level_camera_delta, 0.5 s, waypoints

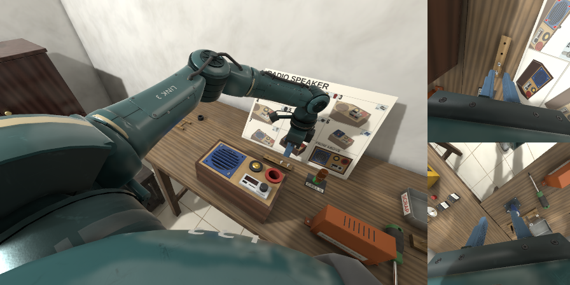R 531 257 -102, 0 100 1, -52 -1 85, 49. L 268 440 394, 0 100 0, 54 0 84, 17. Base. Head 37 45. Camera 1320, 0 71 71, 100 0 0

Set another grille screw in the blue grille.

R500500500 L500514500500485500500 B500500500
